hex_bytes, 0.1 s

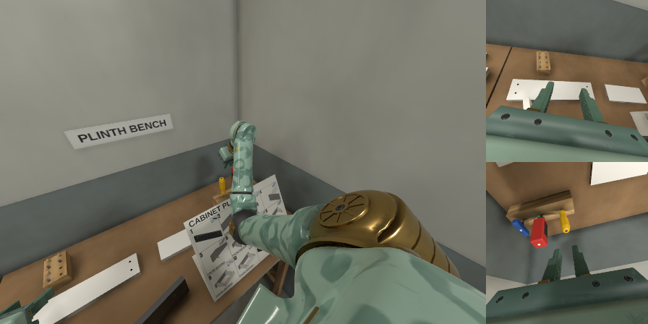R -67 386 596, -33 85 41, -80 -2 -60, 22. L -500 483 148, -35 56 75, 90 -2 44, 50. Base. Head -52 32. Camera 701, 0 53 85, 100 0 0

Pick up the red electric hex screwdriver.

800800800800800800CDE8008008008008008008C4800800800800800
